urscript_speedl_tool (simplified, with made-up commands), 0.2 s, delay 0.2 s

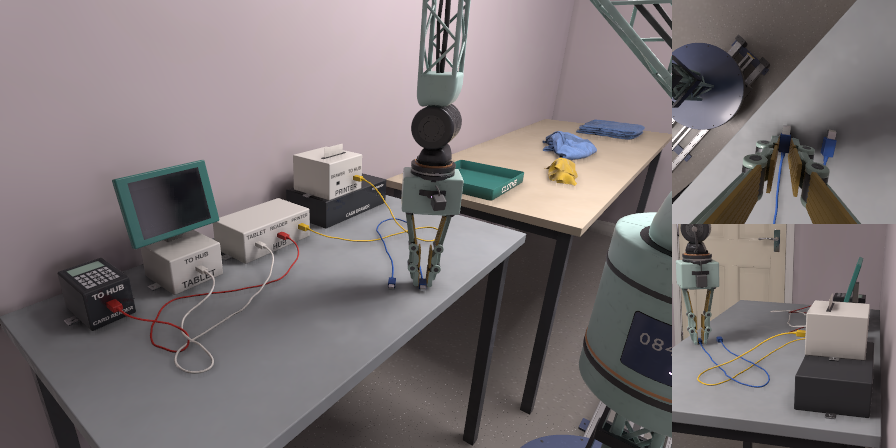R 201 509 906, 0 100 0, -99 0 12, 16. Camera 1358, 0 39 92, 100 -1 0

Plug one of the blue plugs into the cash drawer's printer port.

speedl(in_tool([-0.004, -0.003, -0.065, 0.00, 0.00, 0.13]), a=5)
rq_move(255)
